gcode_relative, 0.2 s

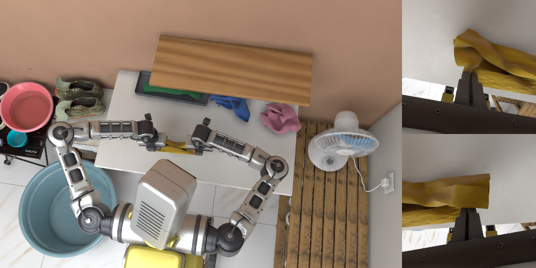R 403 -58 885, 0 9 -100, 8 -99 -9, 3. L 390 113 884, 0 -9 -100, 8 -99 9, 3. Base. Camera -19 -168 2320, 32 7 -94, 16 -99 -2

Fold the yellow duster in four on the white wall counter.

T1 G91 G1 X1.6 Y-2.1 Z25.2 A0.7 B0.0 C-0.5 S4.2
T2 G91 G1 X4.7 Y-0.6 Z24.5 A-1.2 B-0.3 C-0.9 S4.2
